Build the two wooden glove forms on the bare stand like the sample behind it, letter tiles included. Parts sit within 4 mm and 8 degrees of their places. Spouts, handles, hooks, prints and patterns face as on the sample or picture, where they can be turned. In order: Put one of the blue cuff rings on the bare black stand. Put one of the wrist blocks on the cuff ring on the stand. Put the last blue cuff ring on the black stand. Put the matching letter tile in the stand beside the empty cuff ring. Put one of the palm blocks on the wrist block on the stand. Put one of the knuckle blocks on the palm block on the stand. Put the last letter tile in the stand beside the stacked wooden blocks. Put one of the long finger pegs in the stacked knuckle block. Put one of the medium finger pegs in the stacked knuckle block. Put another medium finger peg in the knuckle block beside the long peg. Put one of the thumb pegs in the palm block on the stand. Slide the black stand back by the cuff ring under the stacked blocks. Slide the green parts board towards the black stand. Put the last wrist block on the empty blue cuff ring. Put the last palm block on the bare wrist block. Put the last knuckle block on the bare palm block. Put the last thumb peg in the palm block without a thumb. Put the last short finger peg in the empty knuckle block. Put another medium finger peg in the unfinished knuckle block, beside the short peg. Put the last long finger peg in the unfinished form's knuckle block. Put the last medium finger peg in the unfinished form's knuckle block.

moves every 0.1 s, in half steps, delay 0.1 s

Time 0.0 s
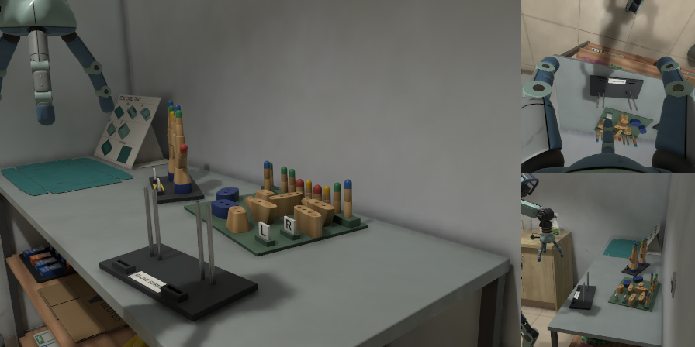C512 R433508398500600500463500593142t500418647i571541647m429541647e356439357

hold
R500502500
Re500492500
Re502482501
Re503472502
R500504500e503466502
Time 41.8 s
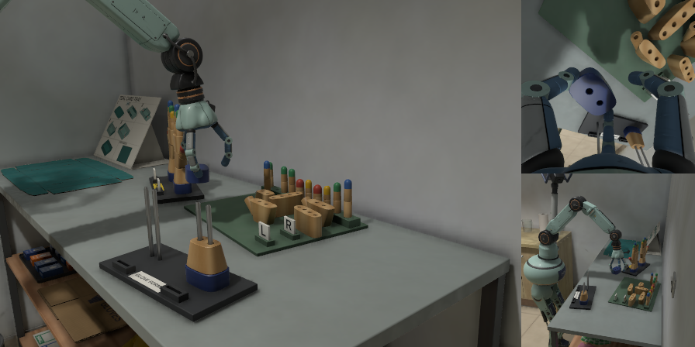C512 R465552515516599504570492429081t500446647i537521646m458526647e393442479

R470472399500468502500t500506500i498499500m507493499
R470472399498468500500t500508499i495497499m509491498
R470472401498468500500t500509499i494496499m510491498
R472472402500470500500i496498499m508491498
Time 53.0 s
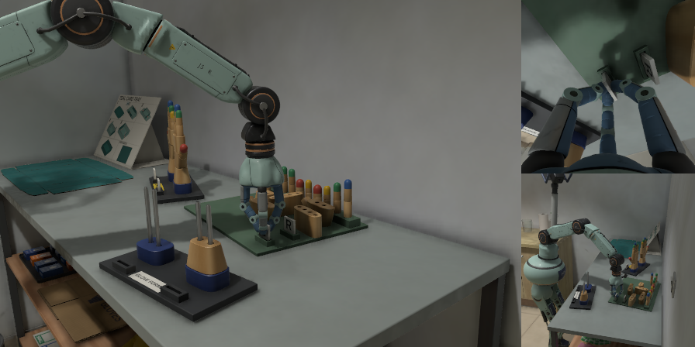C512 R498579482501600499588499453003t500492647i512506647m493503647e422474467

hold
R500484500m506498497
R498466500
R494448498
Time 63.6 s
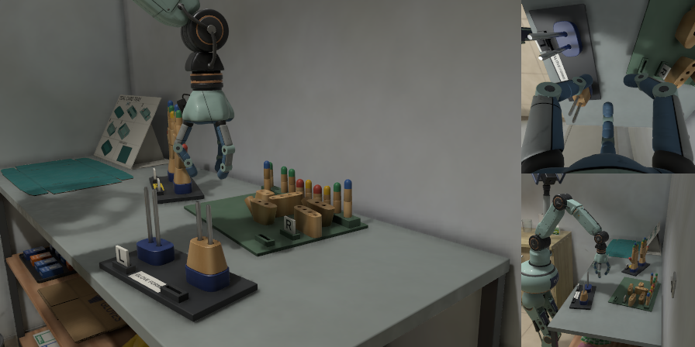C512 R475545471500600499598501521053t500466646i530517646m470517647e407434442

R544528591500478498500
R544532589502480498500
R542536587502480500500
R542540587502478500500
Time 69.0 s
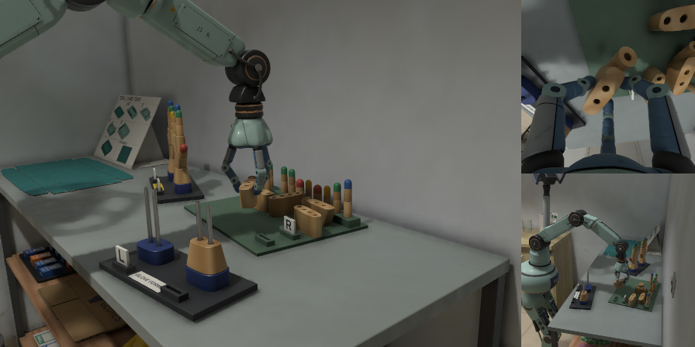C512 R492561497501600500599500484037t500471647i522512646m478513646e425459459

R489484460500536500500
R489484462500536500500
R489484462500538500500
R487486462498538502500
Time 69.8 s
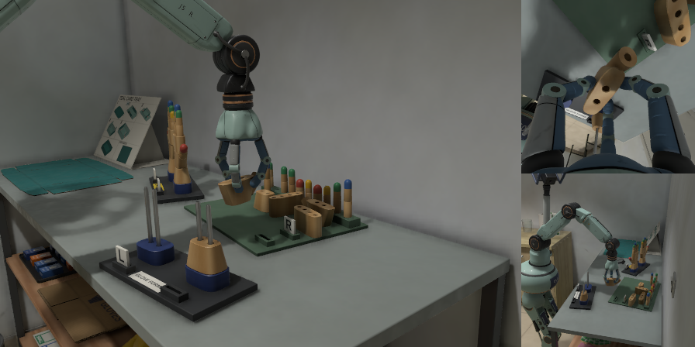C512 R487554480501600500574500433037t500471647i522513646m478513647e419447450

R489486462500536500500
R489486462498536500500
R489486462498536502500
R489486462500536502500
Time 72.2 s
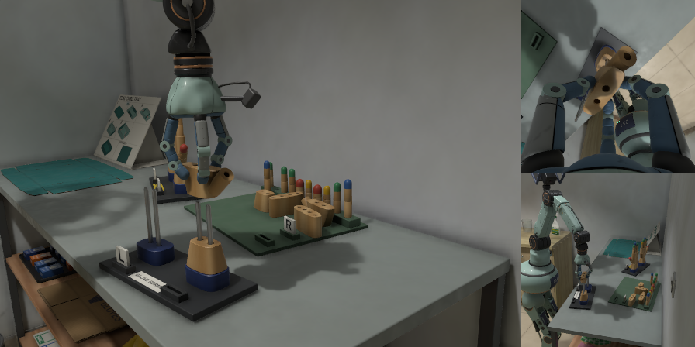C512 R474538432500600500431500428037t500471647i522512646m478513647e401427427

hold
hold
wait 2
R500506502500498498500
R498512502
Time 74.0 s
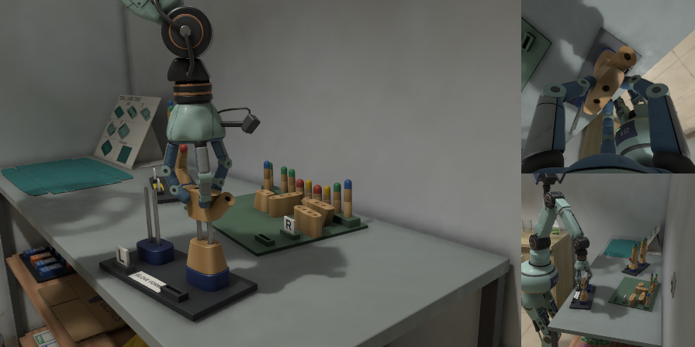C512 R473549432501600501432501427037t500471647i522512646m478513647e406430428

R500534500
R500522500
R500514500
hold
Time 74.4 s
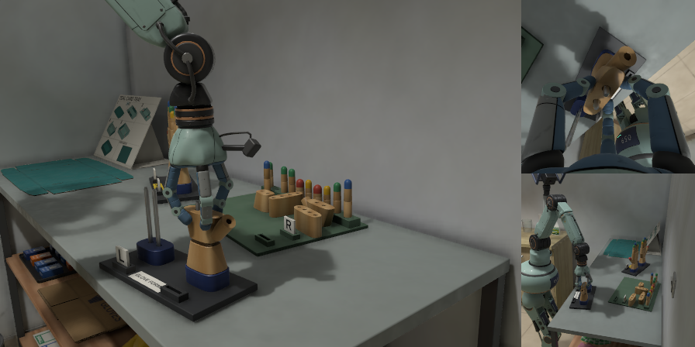C512 R473557433501600501432501427037t500471647i522512646m478513647e411433428

R500502500
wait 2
Rt500507497i498496498m503495498
Rt500503499i499499499m501498499
Rt500499500i501501500m499501500
Rt500497500i503502500m497502500
Rt500495500i505502500m495502500
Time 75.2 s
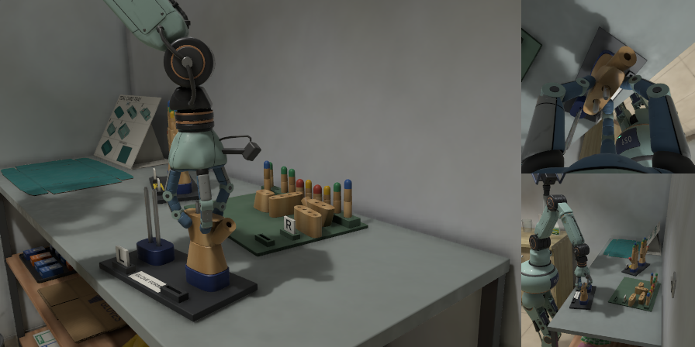C512 R473558433501600501432501427039t500470647i522513646m478513646e411434428

Ri506503500m493503500
Rt500499499m496502500
hold
R500498500t500501500
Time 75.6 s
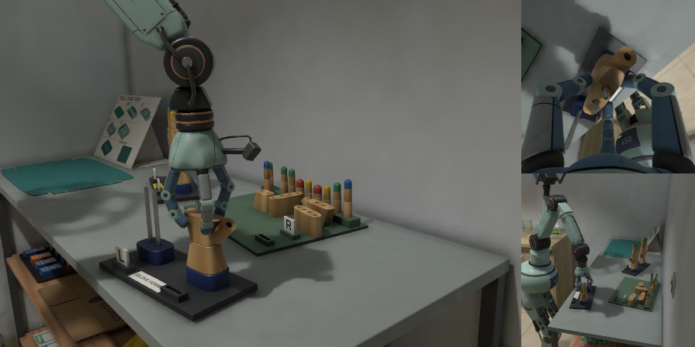C512 R473558433501600501432501427050t500466647i528516646m472516647e411434428

R500484500
R500466500
R498448498
R500440500t500499500i501501500m499501500
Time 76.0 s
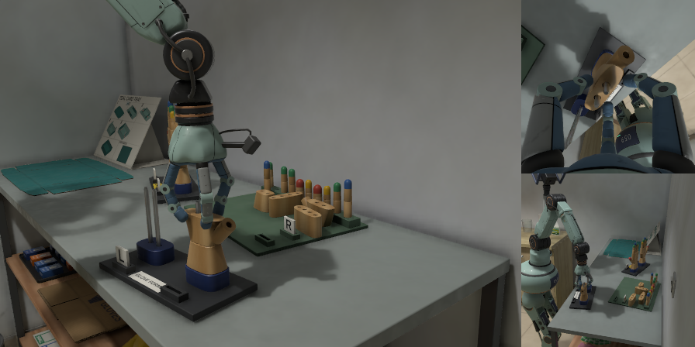C512 R474554433501600501432501427050t500467647i529516646m472516647e409432428

R508448514500490500500
R518464528500480498500
R527486538500472498500
R531506543500466498500
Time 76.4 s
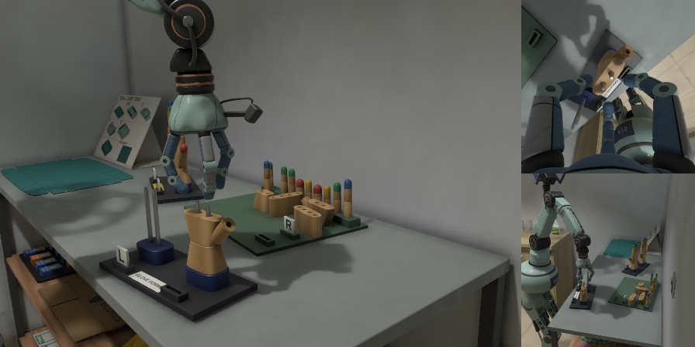C512 R475543435502600501437502422052t500466647i530517646m471517647e404429428

R535514547500464496500
R535516547502464496500
R533516545502464496500
R531518545500464496500
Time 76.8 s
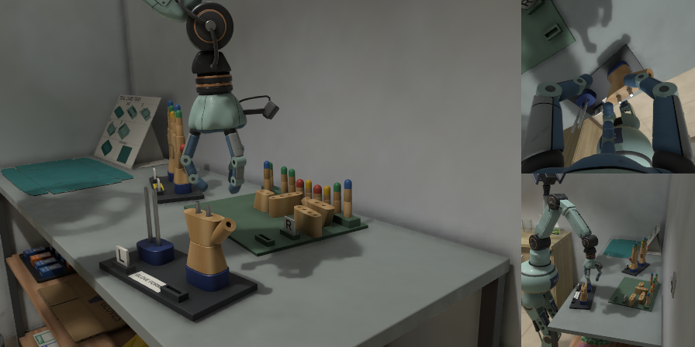C512 R482545444504600501457503410052t500466647i530517646m471517647e409433432

R533520547500462494500
R533520547500462494500
R533520547500464496500
R533520545500466496500
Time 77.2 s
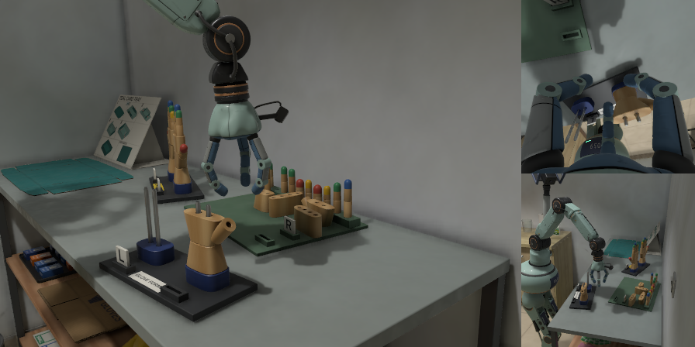C512 R490550456507600502488503401052t500466647i530517646m471517647e415438437

R533518545500464494500
R531518545500464494500
R531520545498464494500
R533520547498464494500
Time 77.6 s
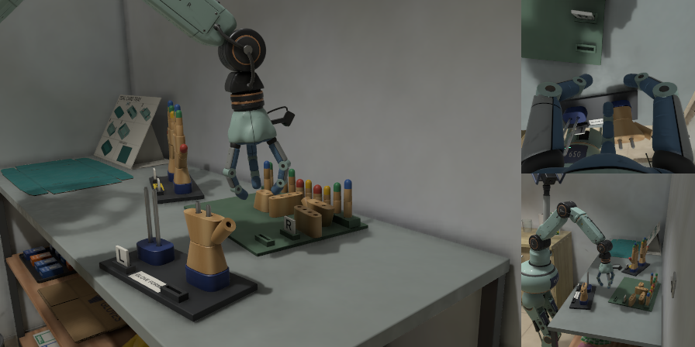C512 R497554466509600504515502401052t500466647i530517646m471517647e421445442

R533518547498464494500
R533518545498466496500
R533520545498466494500
R533520547498464494500
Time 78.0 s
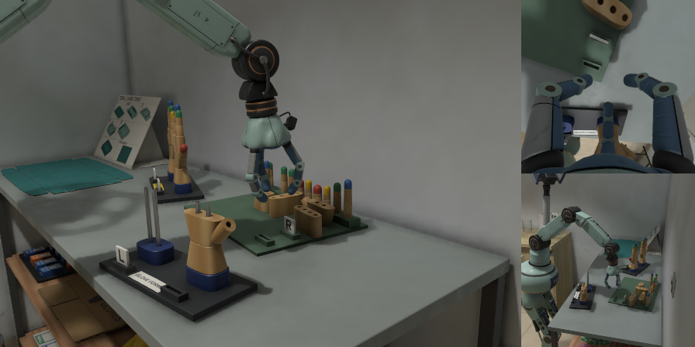C512 R504558476511599504541499409052t500466647i530517646m471517647e426453447

R533518547498464494500
R533520545498464494500
R533520547498464494500
R531520545498464494500
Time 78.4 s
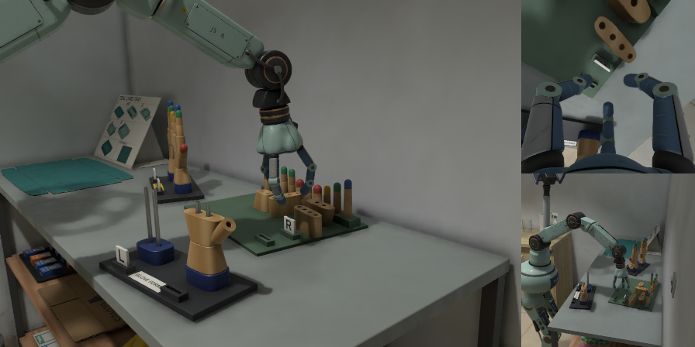C512 R512562486514599505564495424052t500466647i530517646m471517647e431462452

R529520540498468494500
R525520534498474494500
R516520522498486496500
R508516508
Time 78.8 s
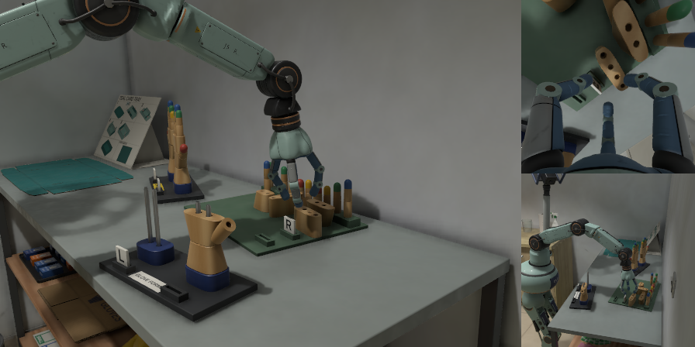C512 R518567495516598507580491441052t500466647i530517646m471517647e435473457

R502510502
R500502500502500500500
hold
hold
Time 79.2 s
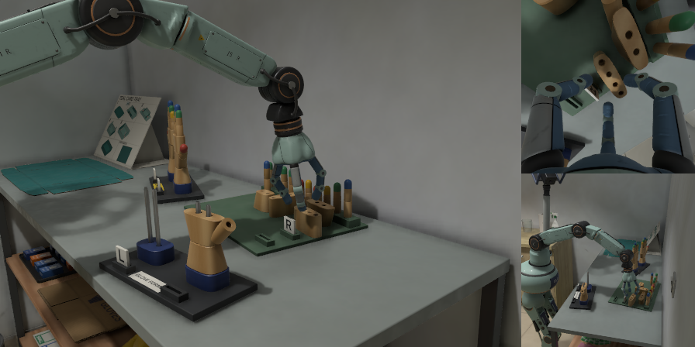C512 R519569497516598507582491443052t500466647i530517646m471517647e435475457

hold
R502514500
R504528502500498500500
R506536502
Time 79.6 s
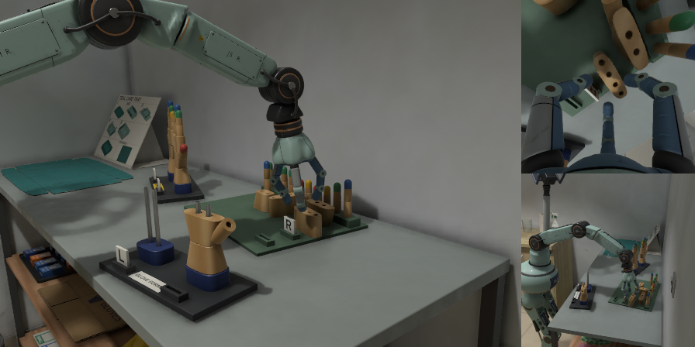C512 R519570496516598507581491443052t500466647i530517646m471517647e436476457

R506536502
R504528502
R504518502
R502508502
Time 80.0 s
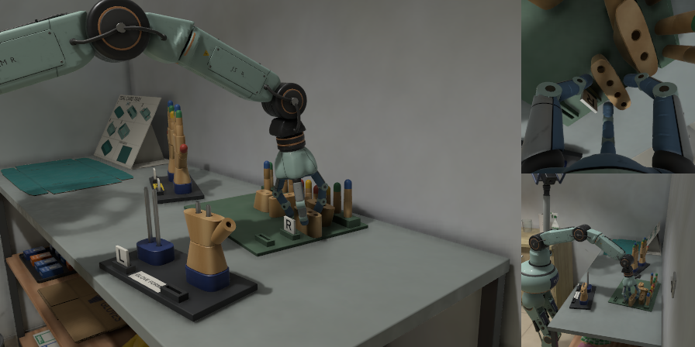C512 R520577497516598507582491444052t500466647i530517646m471517647e438481458

R500504500
Rt500506500i496498500m504497500
hold
Rm504497500
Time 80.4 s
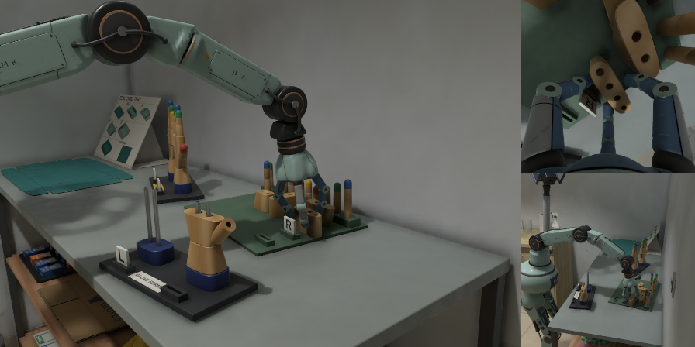C512 R520578497516598507582491444052t500466647i530517646m471517647e438482458

Rt500506500i496498500m504498500
Rt500506500i496498500m504498500
Rt500506500i499499500m504498500
Rt500500499i501500500m505498500
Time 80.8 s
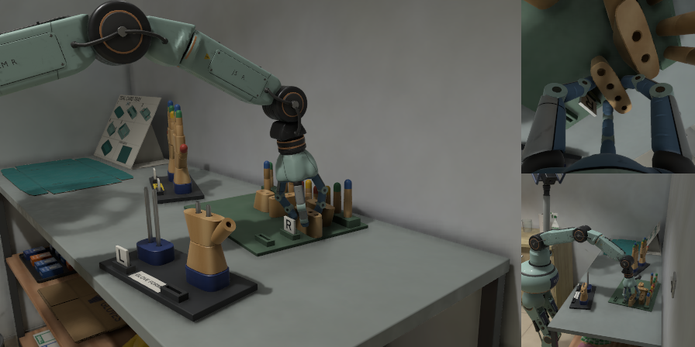C512 R520578497516598507582491444040t500474647i526515647m476514647e438482458

Rt500504498i496496498m504498498
Rt500507497i490493496m506497497
Ri489493496m506497497
hold
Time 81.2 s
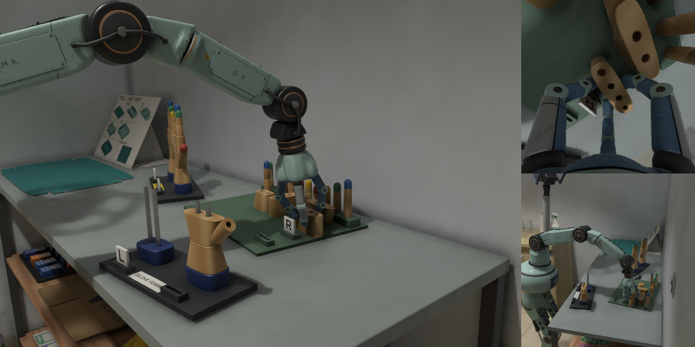C512 R520579497516598507582491444037t500476646i526515646m479512646e438482458

hold
R500484500i491494497m506499498
R498464498
R490444486500498500500
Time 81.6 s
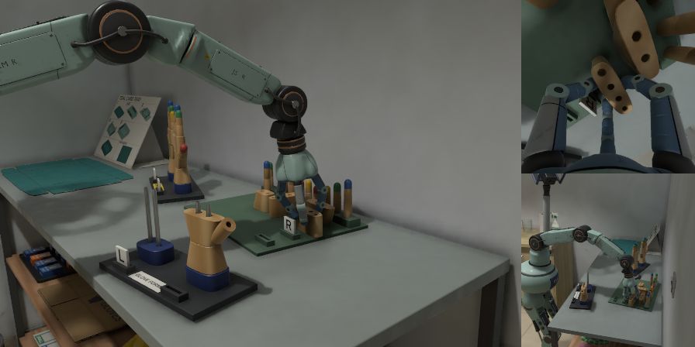C512 R520577497516598507582491444035t500476646i525515646m479511646e438482458

R480430472500496500500
R463428453500494502500
R451436435498490502500
R443448421498488502500
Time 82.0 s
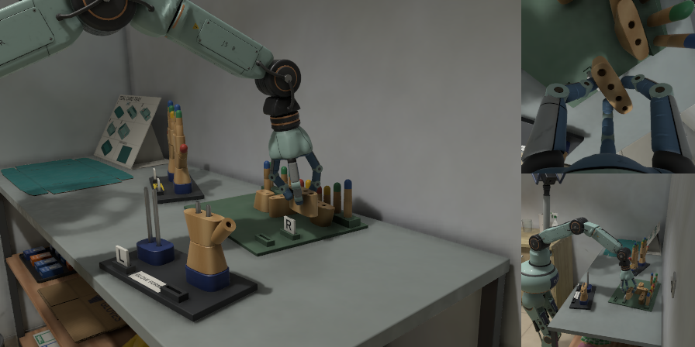C512 R516564491516598508584491446035t500476646i525515646m479512646e433467454

R439458417498486502500
R437462415498486502500
R437464415498486502500
R439466415498488504500i492493497m506500498
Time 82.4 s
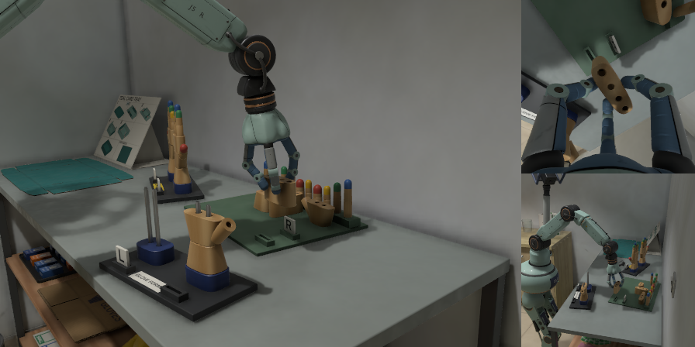C512 R503553473515599509589491455035t500476646i525515646m479512646e422447444

R439466417498488504500
R439464415498486502500
R436464413498486502500
R437464415498486502500
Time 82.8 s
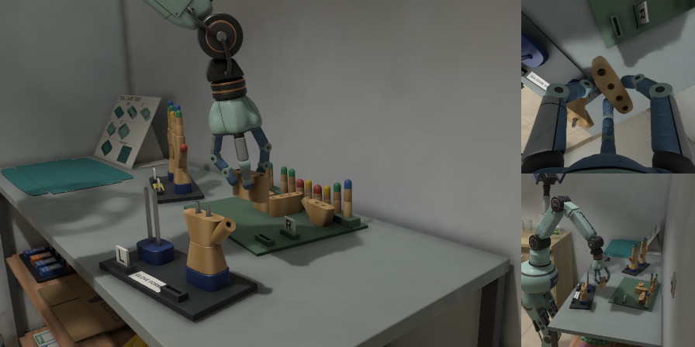C512 R489546455513599509593491464036t500476646i526515646m479512646e411434434

R439466419498486502500
R449474429498490502500
R459482443498492502500
R475498466
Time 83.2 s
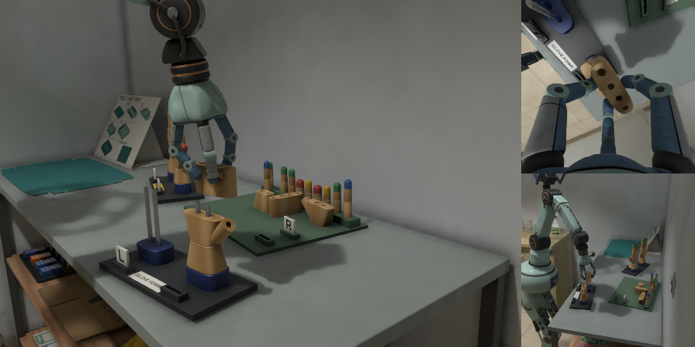C512 R476539438512599510596491473036t500476646i526515646m479512646e398426427

R492510488498498502500
R500510498
R502504500
hold
